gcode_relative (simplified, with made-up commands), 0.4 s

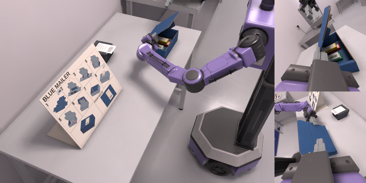R 576 -123 250, 18 79 -58, 97 -24 -4, 0. L 584 62 148, 6 -99 -14, -70 6 -72, 5. Base. Camera 171 1344 1060, 27 -65 -72, -93 -38 0

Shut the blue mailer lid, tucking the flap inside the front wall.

T1 G91 G1 X-44.0 Y77.2 Z-21.6 A-14.7 B2.9 C-7.3 S0.0
T2 G91 G1 X-4.4 Y0.7 Z-4.8 A-0.3 B-3.6 C0.0 S4.3
